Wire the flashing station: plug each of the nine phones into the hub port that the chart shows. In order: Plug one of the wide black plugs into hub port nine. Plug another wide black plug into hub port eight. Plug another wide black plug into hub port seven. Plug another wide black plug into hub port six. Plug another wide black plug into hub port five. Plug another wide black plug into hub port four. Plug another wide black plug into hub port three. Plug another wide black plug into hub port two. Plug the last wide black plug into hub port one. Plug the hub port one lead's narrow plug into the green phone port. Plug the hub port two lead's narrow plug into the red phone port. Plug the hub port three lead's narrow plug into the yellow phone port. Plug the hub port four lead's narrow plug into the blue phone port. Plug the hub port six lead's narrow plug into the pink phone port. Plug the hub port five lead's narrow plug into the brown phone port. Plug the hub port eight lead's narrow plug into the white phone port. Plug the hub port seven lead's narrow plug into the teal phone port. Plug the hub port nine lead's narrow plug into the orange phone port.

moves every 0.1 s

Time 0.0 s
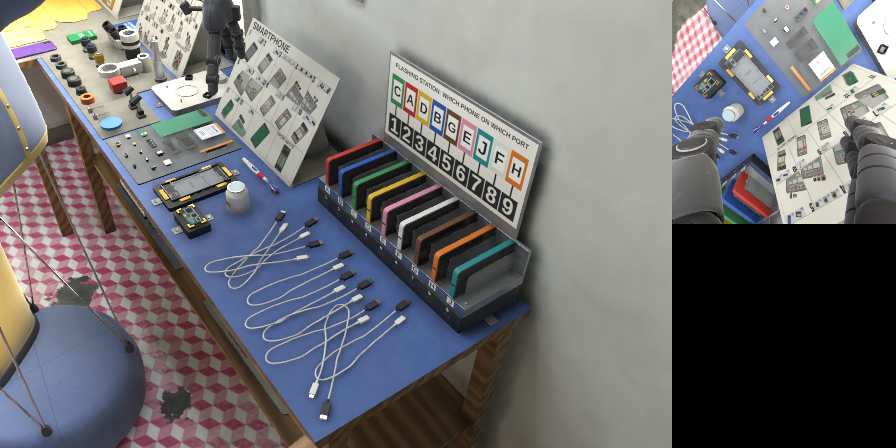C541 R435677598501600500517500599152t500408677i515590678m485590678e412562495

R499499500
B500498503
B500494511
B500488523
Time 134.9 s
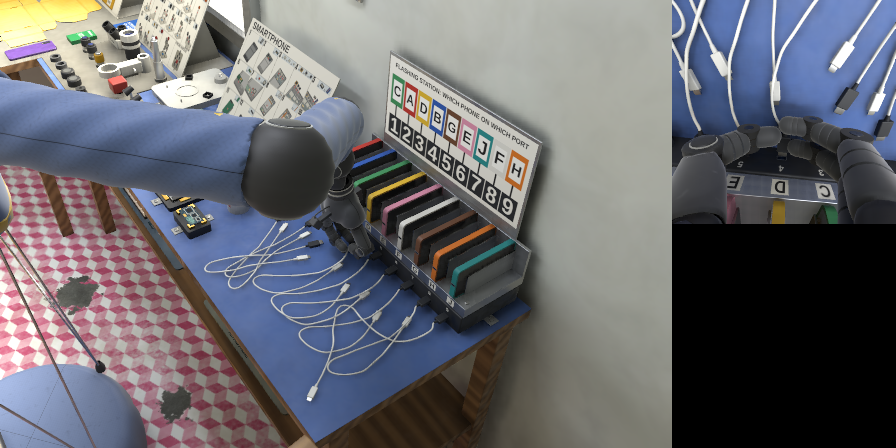C541 R509740512515599509438502579002t500485659i515504658m485516661e482607408

R503497505
R502501504
R501501502
hold
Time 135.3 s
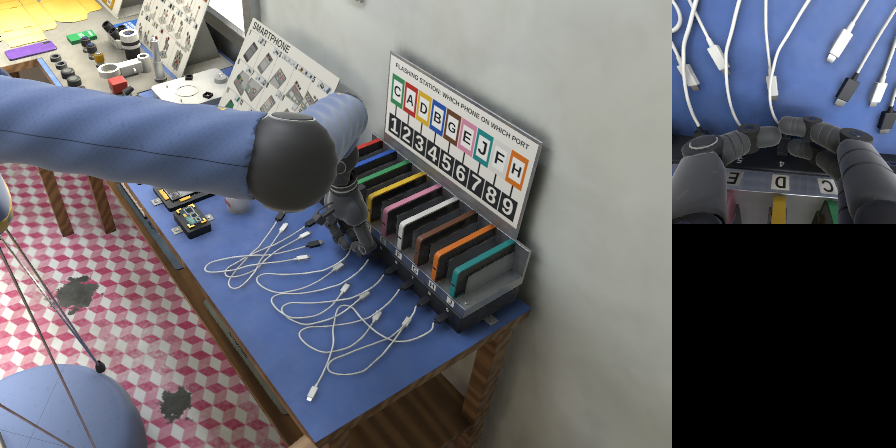C541 R511741513514599507440502580001t500485659i515503658m485516661e483607411

hold
hold
R500499500
hold
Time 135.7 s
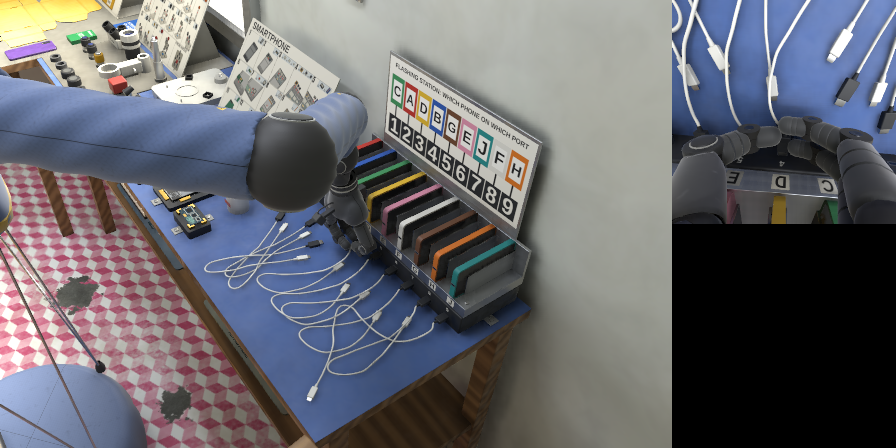C541 R511741513514599508440502580001t500485659i515503658m485516661e483607411

R501499501
hold
hold
hold
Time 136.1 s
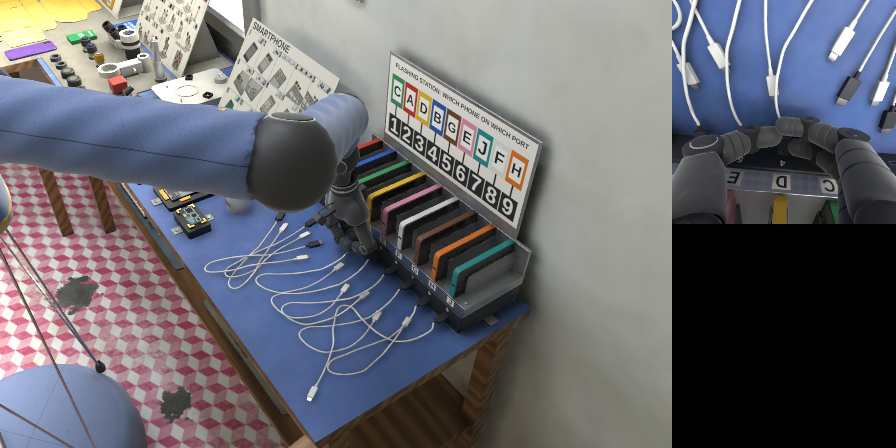C541 R511741513514599508440502580000t500486659i515500656m485516662e483608411

Rt500515491i500496499m500484492
R500499501t500516490i500495498m500482491
hold
R501498502t500516489i500495497m500481490
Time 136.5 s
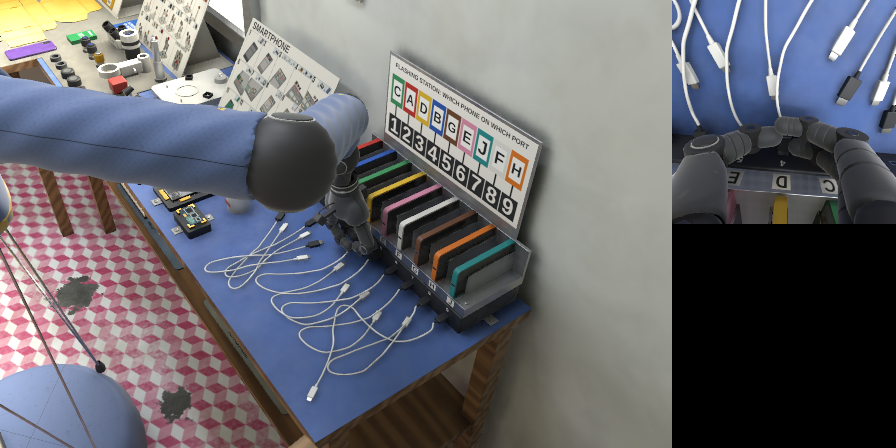C541 R511741513514599508440502580000t500487659i515499656m485517662e483608411

R502498502
R502499503
R503499503
R504498504
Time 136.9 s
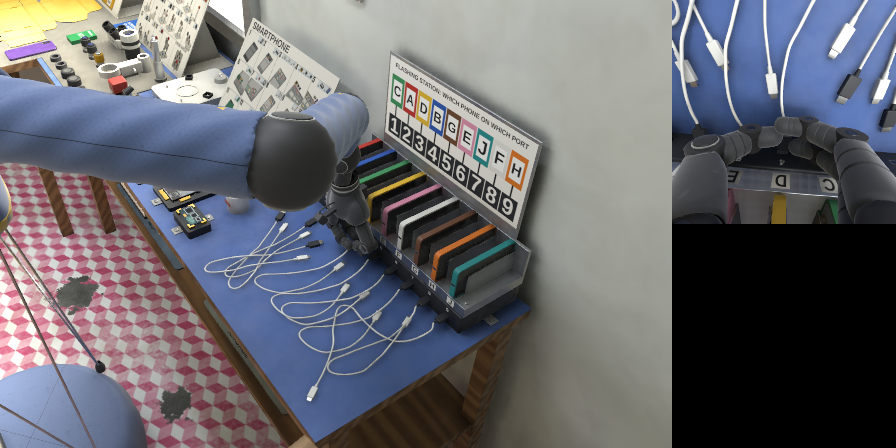C541 R512741514514599508440502580000t500487659i515499656m485517663e483608412

R505498504
R505498504
R504498503
R503498502
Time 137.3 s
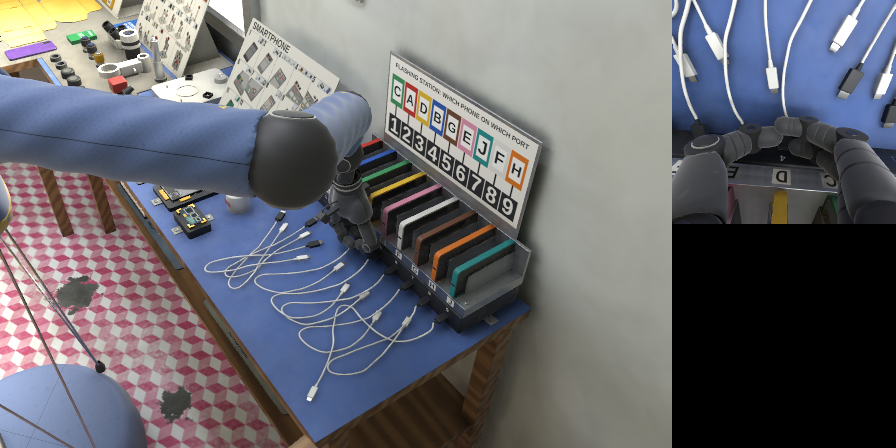C541 R513741514514599508440502580000t500487659i515499656m485517663e483608413

R502499502
hold
hold
hold
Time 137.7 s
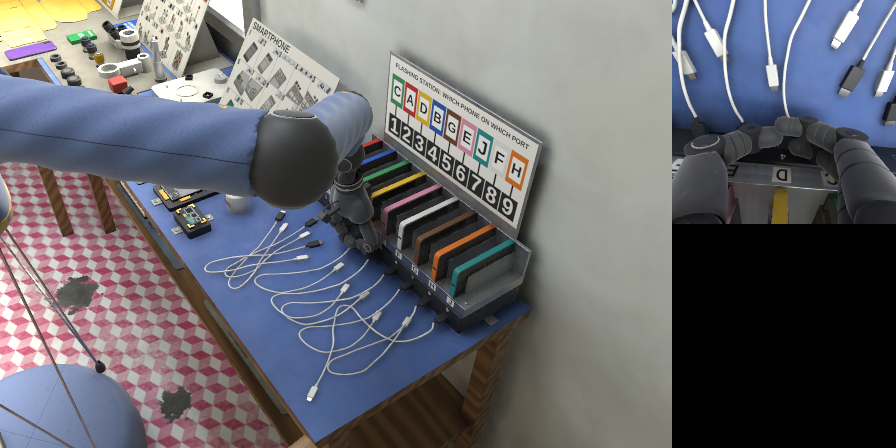C541 R513741515514599508440502580000t500487659i515499656m485517663e483608413

hold
hold
hold
hold
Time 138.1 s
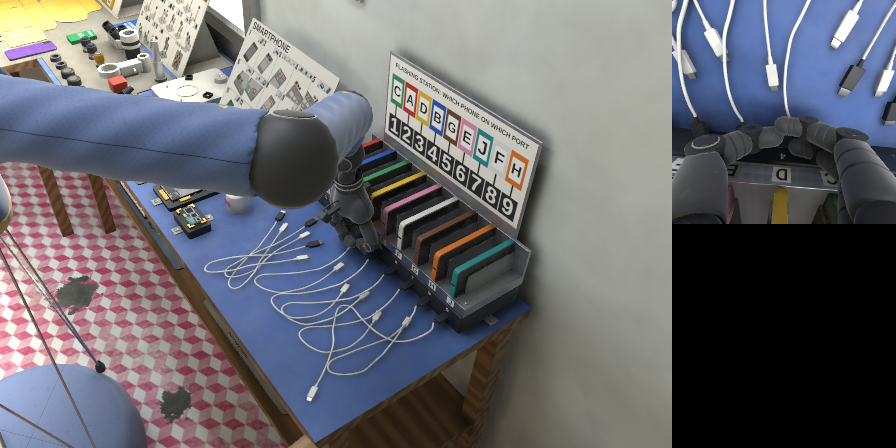C541 R514741515514599508440502580000t500488658i515499656m485517663e483608413

hold
R497499498
R494499497t500513492i500496498m500482490
R492499495t500512493i500498499m500483491
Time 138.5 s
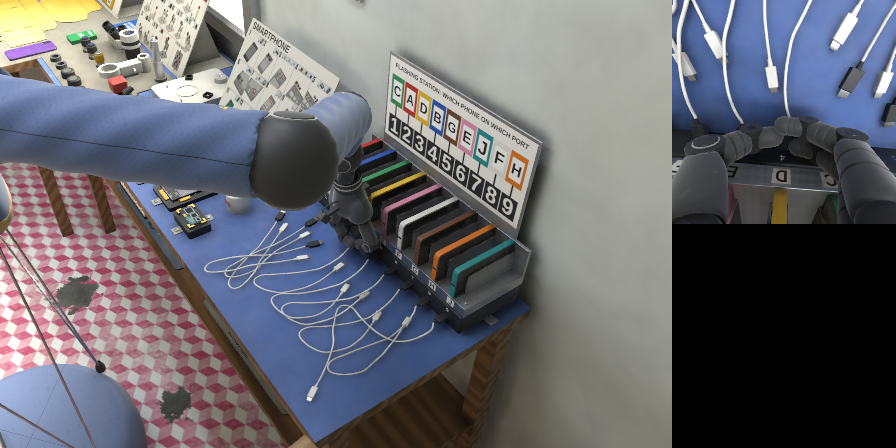C541 R513741514514599508440502580000t500488658i515499656m485517663e483608412

R490499494499500501500t500511494m500484492
R490500496498502503500t500509495i500499500
R490502498497503506500m500485491
R490505499497503508500i500499500m500485492
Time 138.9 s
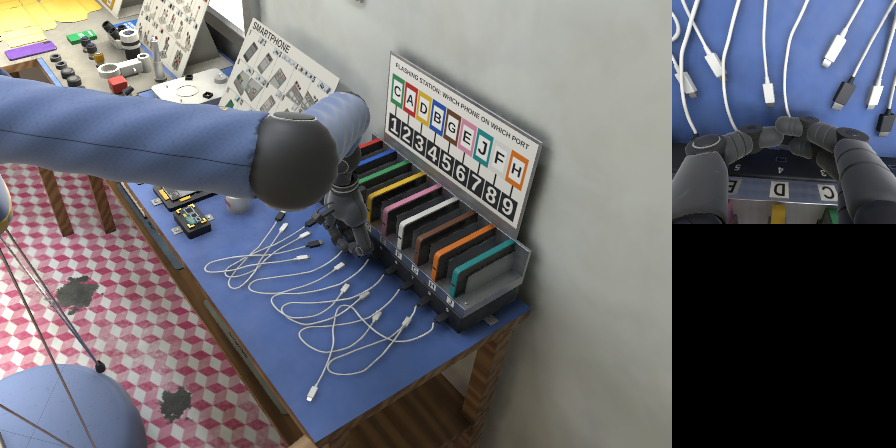C541 R509742512508600505442501582000t500488659i515499657m485517664e483608413

R490506499497503507500t500508496
R493506499498502504500
R496504500
R498502500t500508495i500500499
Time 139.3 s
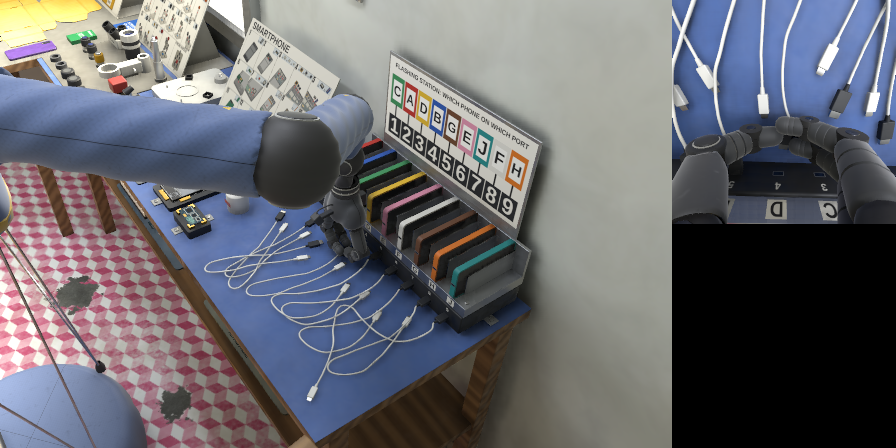C541 R507745512503600502444500583000t500487660i515500657m485517664e484610415

hold
R499500500
Ri500499500m500486493
R499498500t500508495
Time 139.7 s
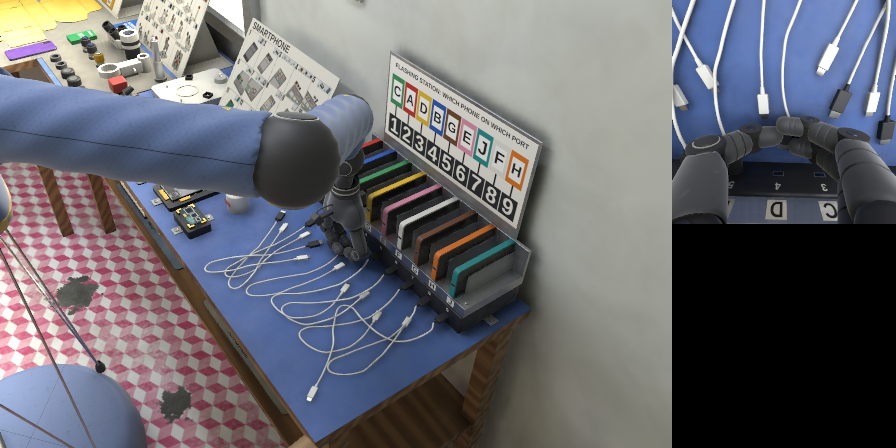C541 R507745512503600503444500583000t500487660i515500657m485517663e484610415

hold
hold
hold
Rt500507496m500488494
Rt500503499m500495498
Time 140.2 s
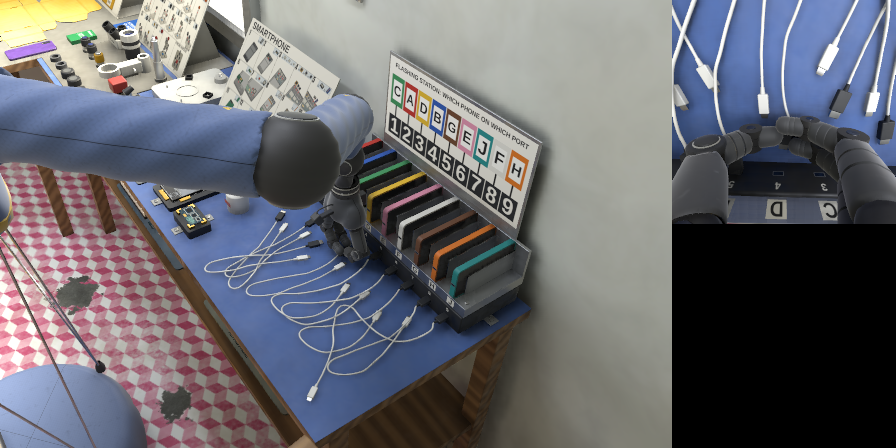C541 R507744512503600502444500583000t500487660i515500657m485517664e484610415

Rt500499500i500501500m500501500
Rt500498500i500502500m500502500
Rt500496500i500504500m500504500
Rt500493500i500512501m500506499
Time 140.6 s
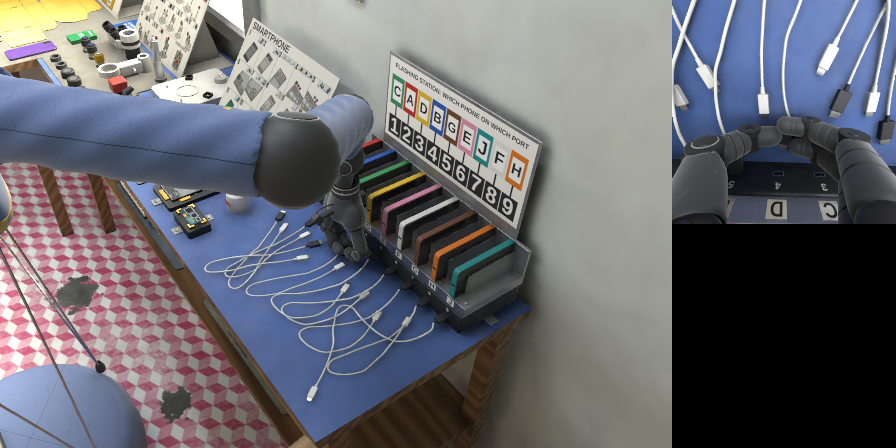C541 R507744512503600502444500583002t500485660i515502657m485518664e484610415

Rt500491499i500518502m500507498
Rt500494499i500516502m500502497
hold
Rm500498499
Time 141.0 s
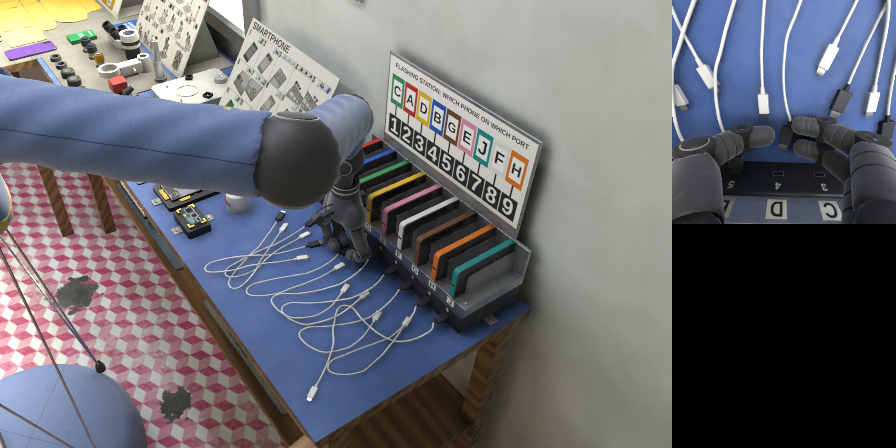C541 R507744512503600502444500583021t500477659i515519659m485523661e484610415

Ri500502501
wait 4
R499499501
hold
hold
hold
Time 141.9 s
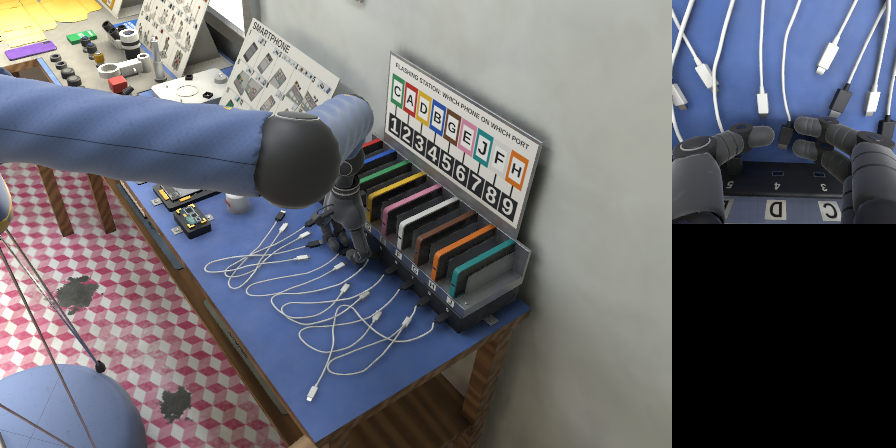C541 R507745512503600502444500583021t500477659i515521660m485522661e484610416

R497500502500507500500t500501500m500499500
R495502503500514500500
R495503502500511500500
R495503500
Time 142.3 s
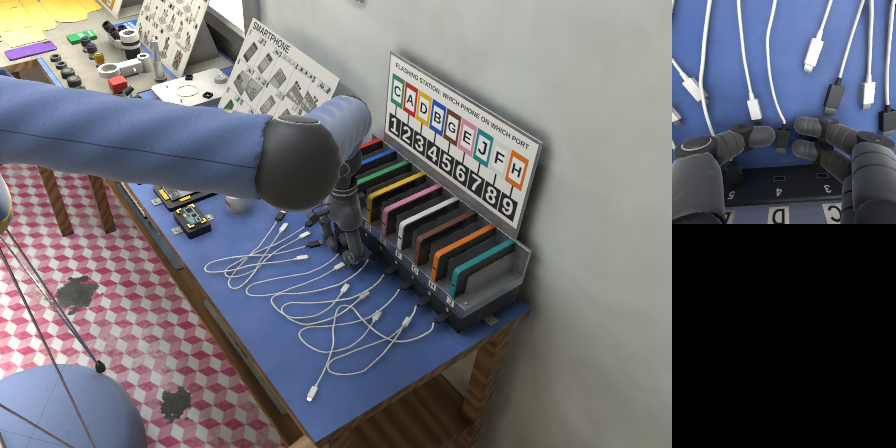C541 R506746513503600502456500590020t500478659i515521660m485521660e484612416

R494502498
R493501497
hold
hold
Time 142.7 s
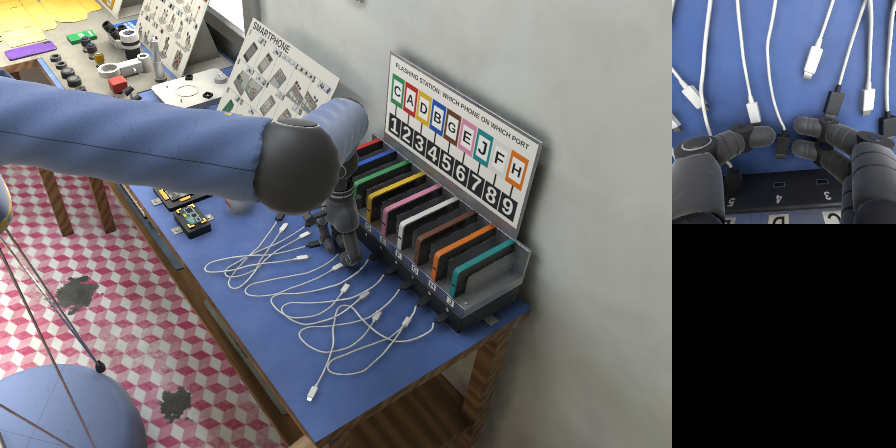C541 R504747512504600502456500590020t500478659i515520660m485521660e484612415

hold
R498499500i500500501
R497499500
hold
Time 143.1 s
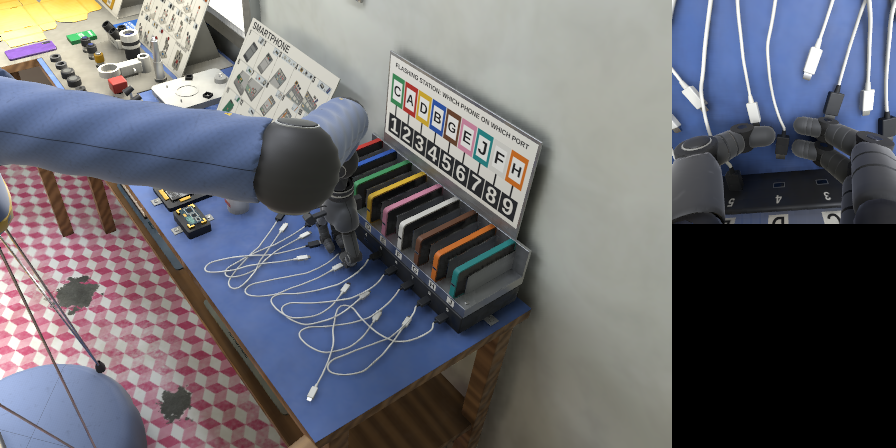C541 R504746512503600502456500590019t500478659i515520660m485521660e484612415

R498500500
hold
Ri500501501
hold
Rt500499500
Rt500504500i500496501m500495500
Rt500505500i500495500
Rm500494499
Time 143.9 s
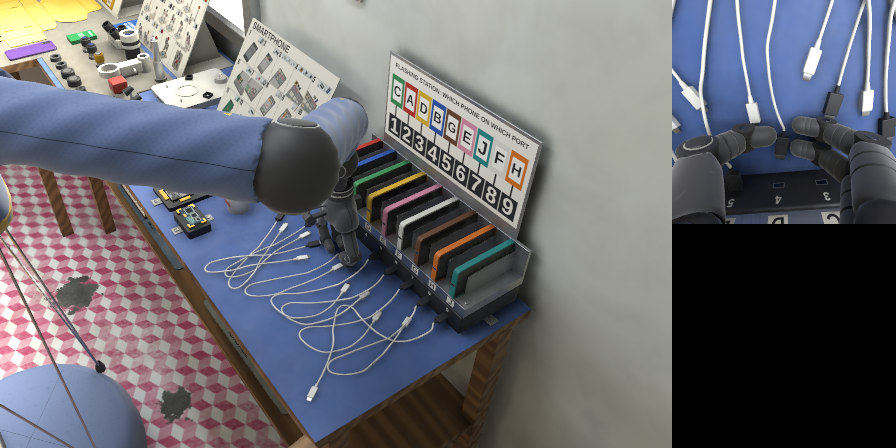C541 R504747512503600502456500590014t500481658i515517660m485518661e484612415

Rt500504500i500495500m500494499
R498500500t500498500i500496500m500500499
Ri500496501m500501500
Ri500496500
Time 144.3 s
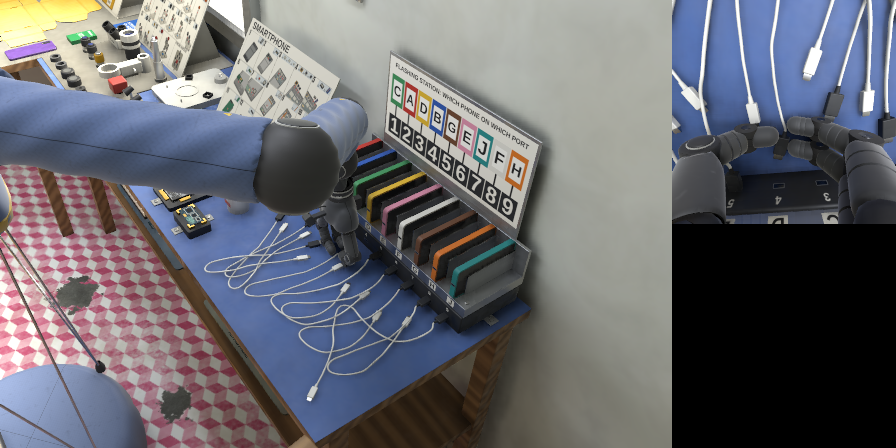C541 R504747512503600502456500590010t500482658i515512659m485516660e484612415

Ri500496501
Ri500496501
Rt500503500i500501500m500498499
Rt500506498i500498499m500495498
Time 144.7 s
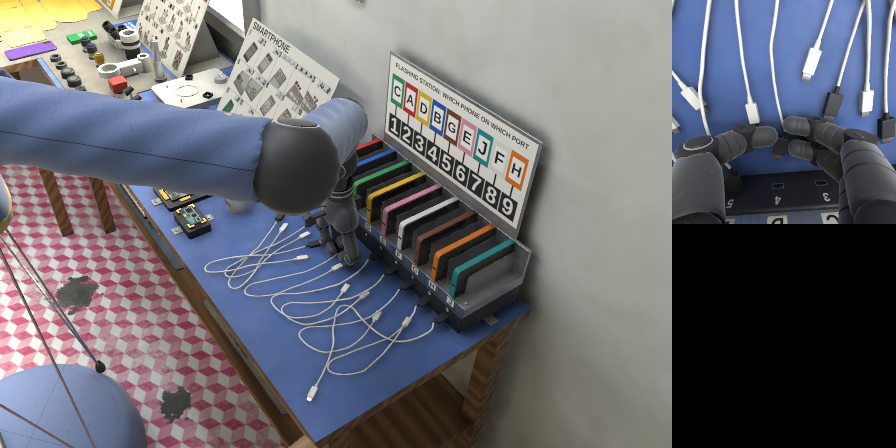C541 R504747512503600502456500590008t500481658i515508659m485516660e484612415

Rt500509496i500496497m500493497
Rt500508496m500493497
Ri500495498
Rt500508496m500492497
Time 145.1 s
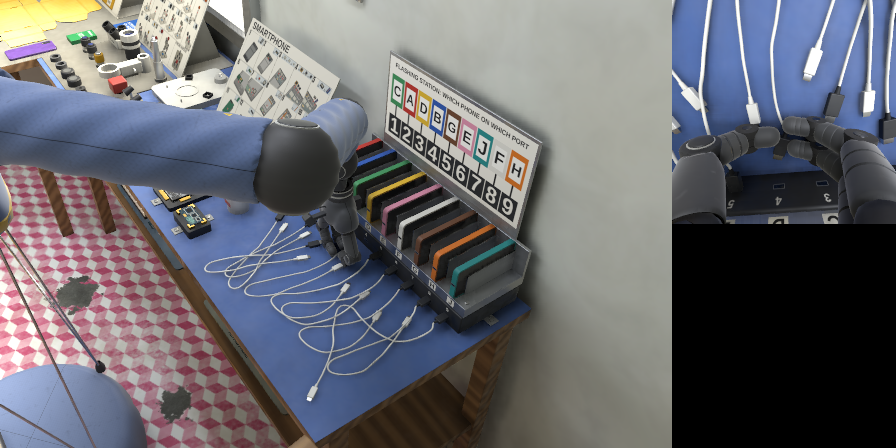C541 R504747512503600502456500590005t500484658i515507658m485515660e484612415

hold
hold
R500489499500499500500
R501480498500498500500
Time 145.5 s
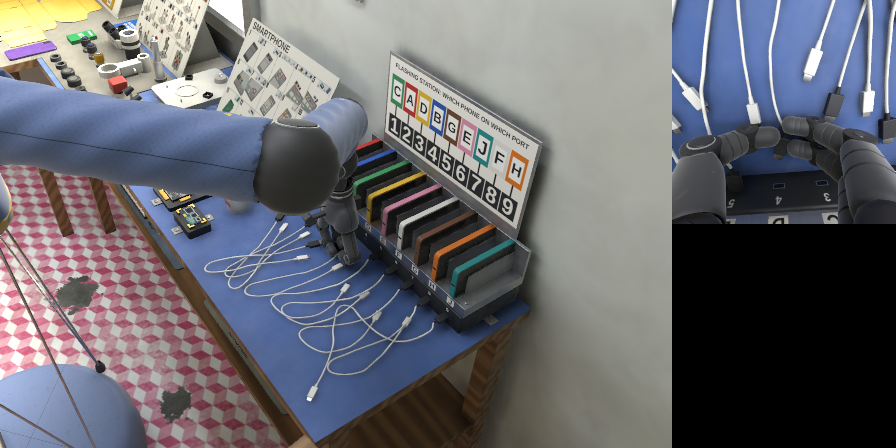C541 R504746512503600502455500589004t500484658i515507659m485515660e484612415

R502481498499493499500e501489499
R501490498499487499500
R501495499499484499500
R502498498499484499500
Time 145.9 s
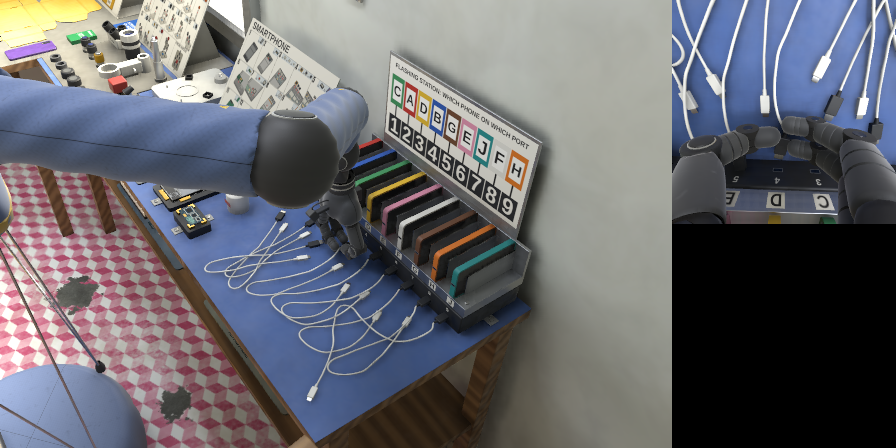C541 R505741511504600502442501581004t500484658i515506659m485515660e483608413

R503499497499486498500
R503500497499489499500
R501500498500494499500
hold
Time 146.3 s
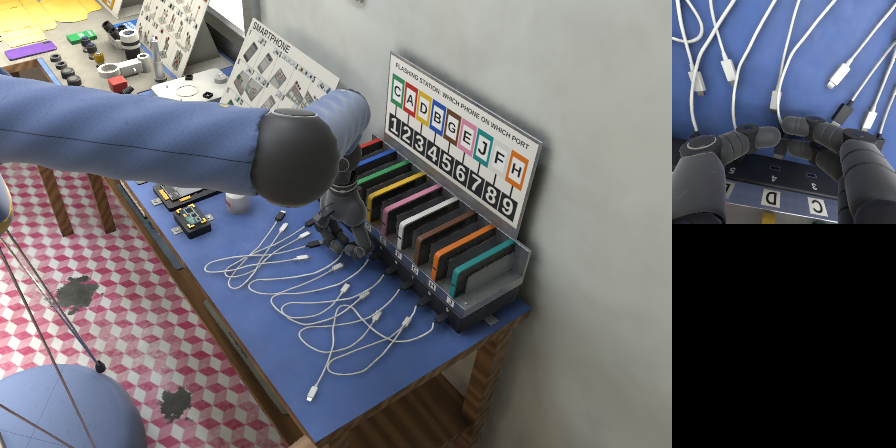C541 R506741510505600502430503571004t500484658i515506659m485515660e483608413

hold
hold
hold
R503497503500499500500t500508496i500495498m500491496
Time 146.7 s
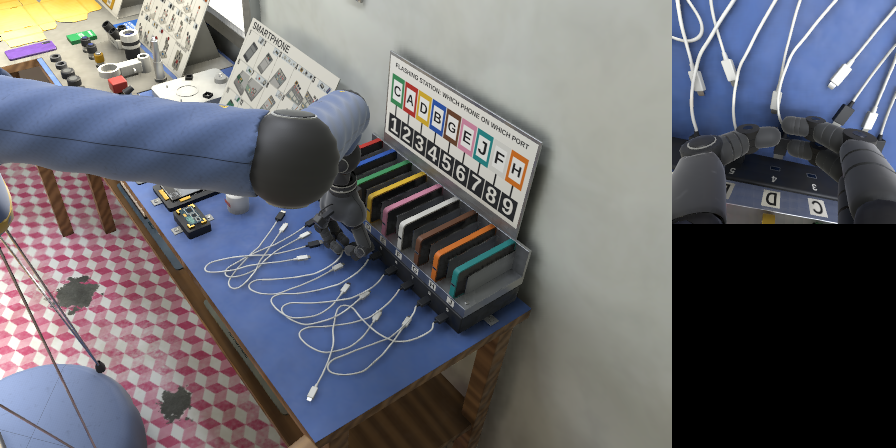C541 R506741510506600502430503571003t500485658i515506659m485515660e483608413

R507496505500498501500
R508496506500498501500
R506498505t500508496
R503499503
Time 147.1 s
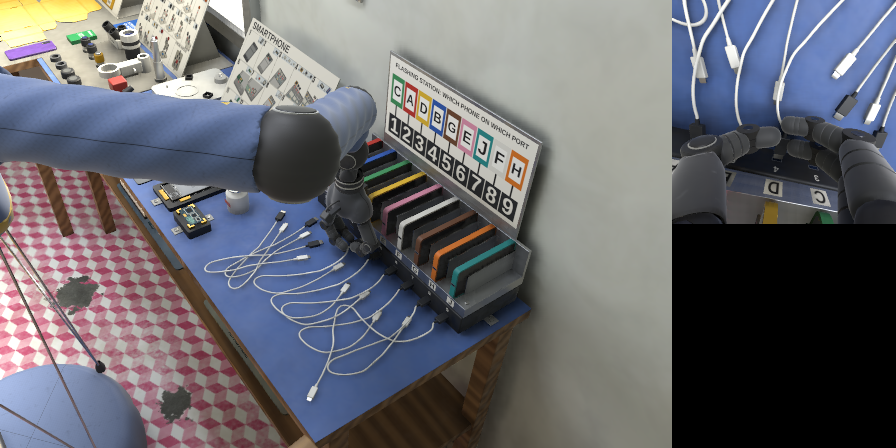C541 R510741512504600502428502569003t500485658i515506659m485515660e484608415

R501498501
R500498501
hold
hold
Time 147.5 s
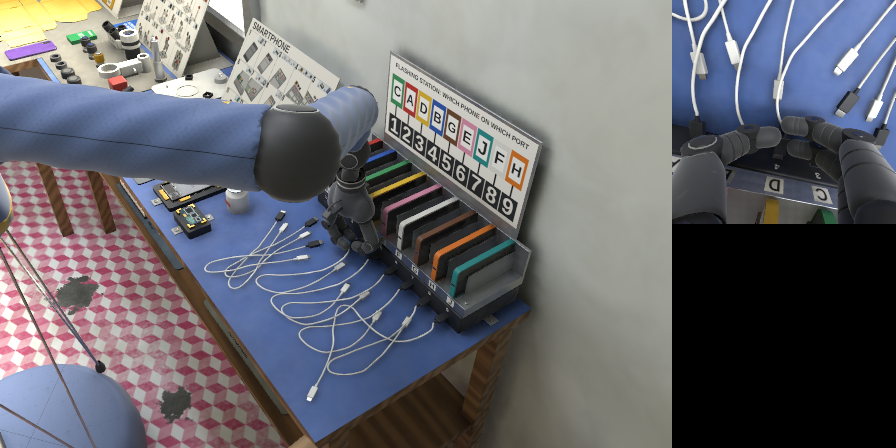C541 R510741512505600502428502569003t500485658i515506659m485515661e484608416

hold
R499500500
R500501501e501499504
R501501501e501500504
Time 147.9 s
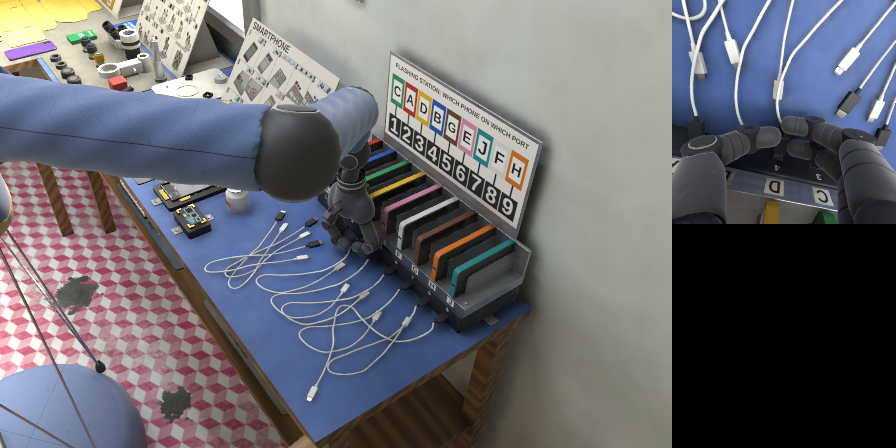C541 R511742512505600502428502569003t500485658i515506659m485515661e484607416

R502499502
hold
hold
hold
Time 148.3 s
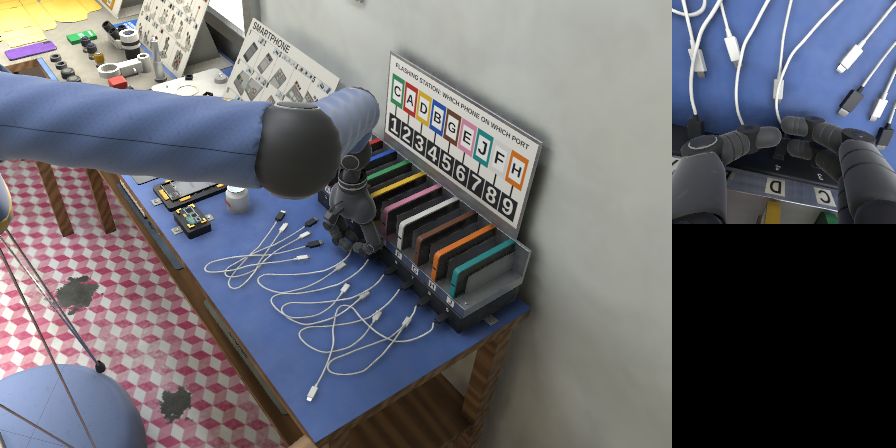C541 R511742513505600502428502569002t500485658i515506659m485515661e484607417

R500499501t500511494i500493496m500488494
R500499502t500515491i500490494m500485492
hold
R501498502m500484492
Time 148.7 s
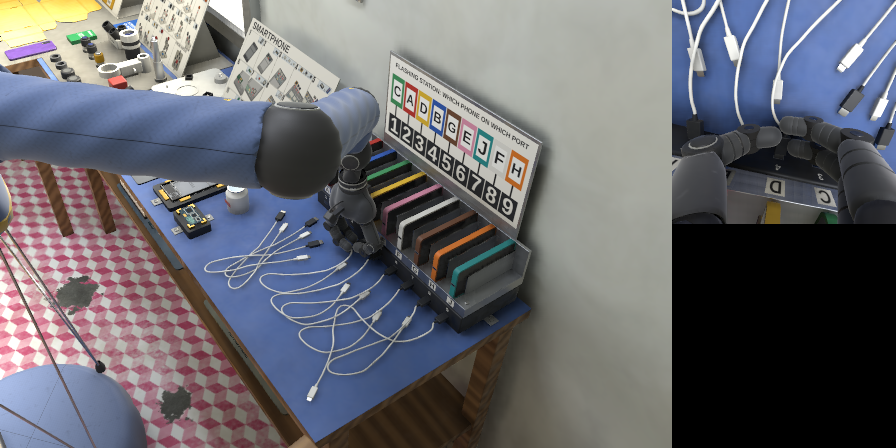C541 R511742513505600502428502569001t500485658i515504658m485515661e484607417

R502498503t500515491
R503498503i500492495
R503498504t500516491i500492495
R504498505
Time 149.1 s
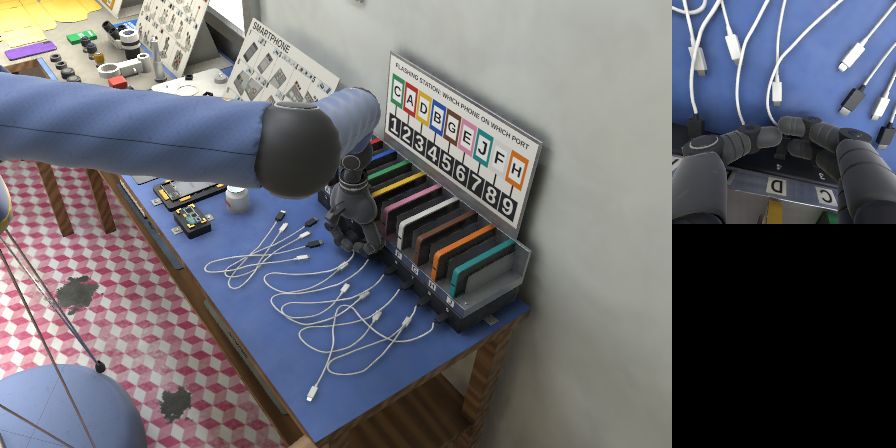C541 R512742513504600502428502569000t500486658i515502658m485516661e484608417

R505498506
R506498506
R505498506i500495497m500481490
hold
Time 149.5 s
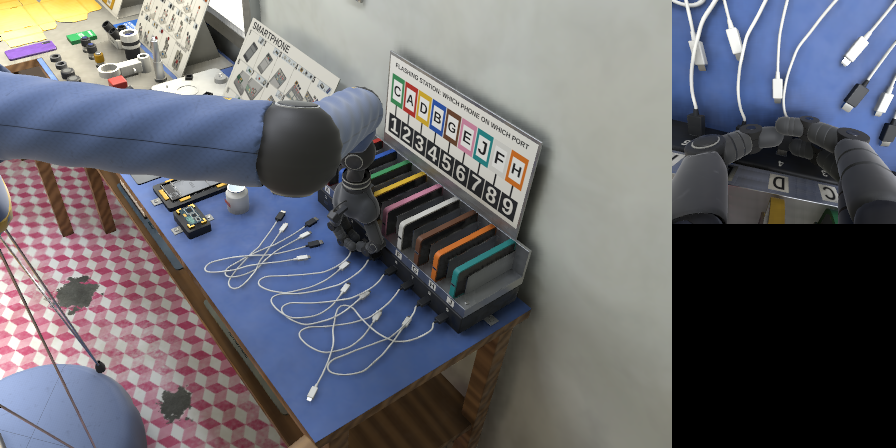C541 R513742514504600502428502569000t500487659i515500656m485517663e484608419

hold
hold
hold
hold
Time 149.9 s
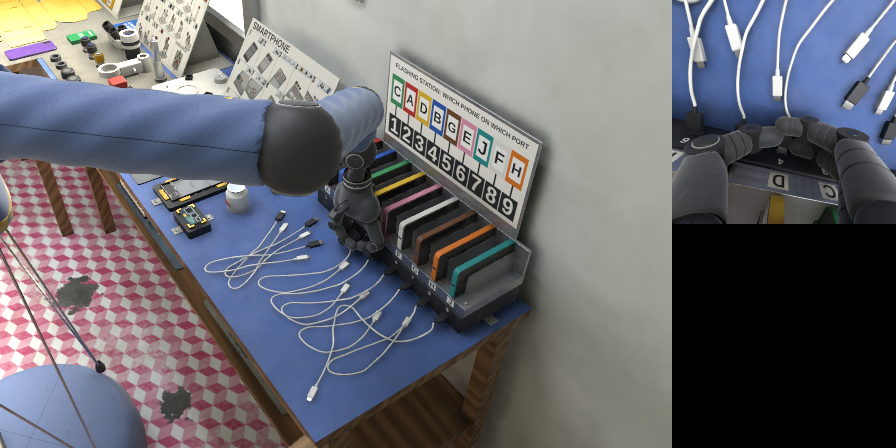C541 R513742514504600502428502569000t500487659i515499656m485517663e484608419

hold
hold
hold
hold
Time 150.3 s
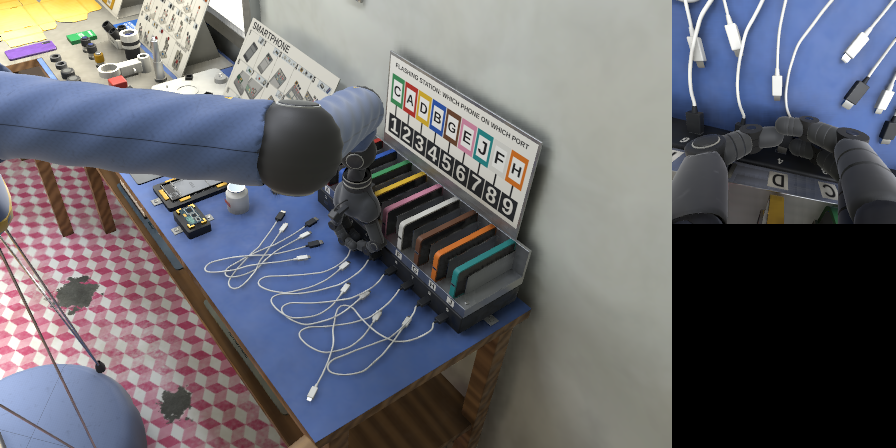C541 R513742514504600502428502569000t500488659i515499657m485517663e484608419

hold
hold
hold
Rt500515490i500494496m500479489
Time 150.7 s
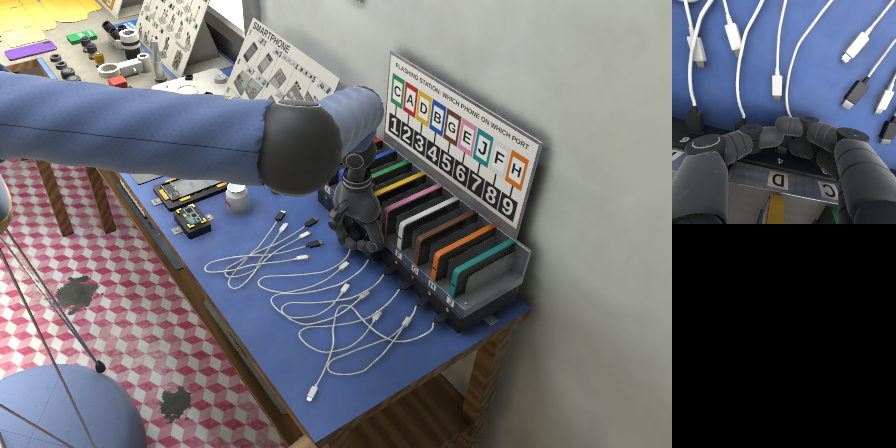C541 R513742514505600502428502569000t500488659i515499657m485517663e484608419

hold
hold
hold
hold
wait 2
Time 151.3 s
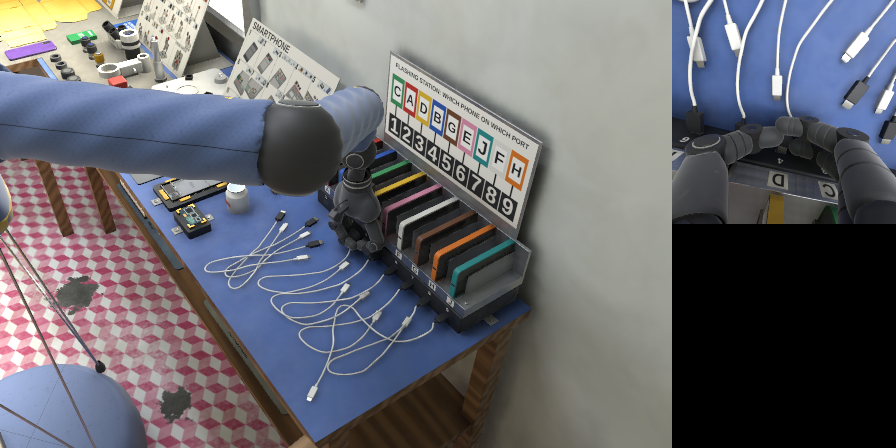C541 R514742514505600502428502569000t500488659i515499657m485517663e484608419

R497497500t500513492i500496498m500481491
R495497498t500511493i500497498m500482491
R493498496t500510494i500498499m500483492
R491499496t500509494m500484492
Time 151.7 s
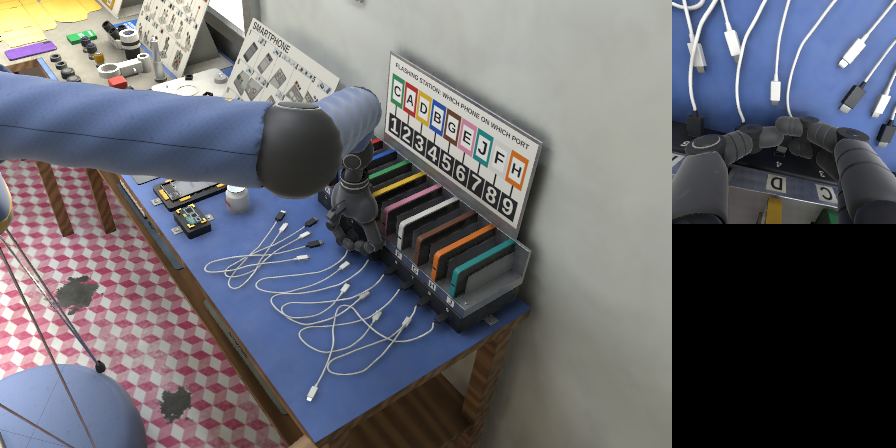C541 R512742513505600502428502569000t500488659i515500657m485517664e484608418

R490499497500504500500t500509495i500499499m500485492
R490501498500507501500
R490503499500509502500t500508495
R490505499501508502500i500499500
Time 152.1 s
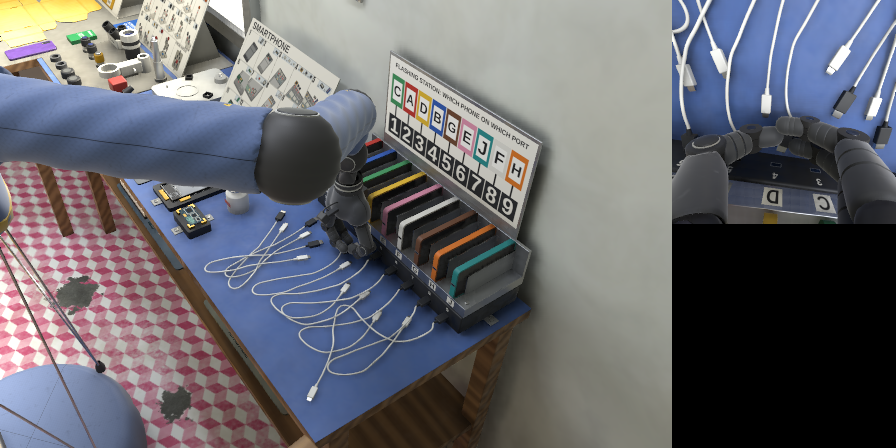C541 R508743513503600502435501576000t500487659i515500657m485517663e484609416

R493505499501505501500
R497504500m500486493
R499501501
Rt500508495
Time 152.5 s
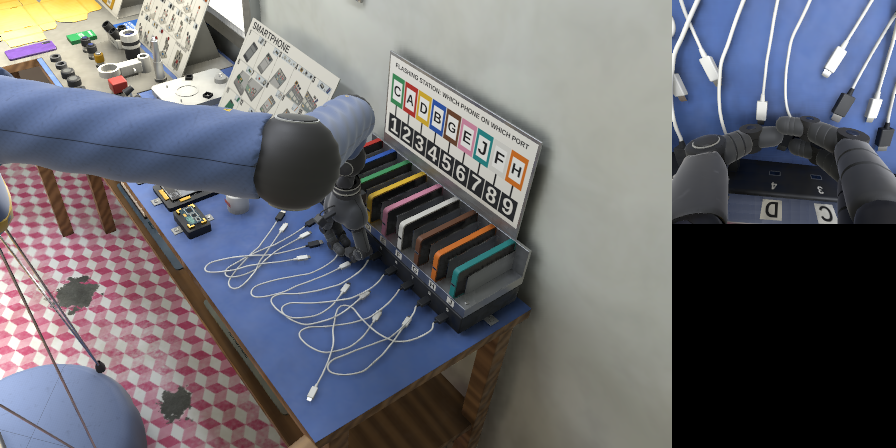C541 R507745512503600503437500578000t500487659i515500658m485517663e484611415

hold
hold
Rt500504498i500499500m500493497
Rt500500499i500499500m500499500
Rt500498500i500502500m500502500
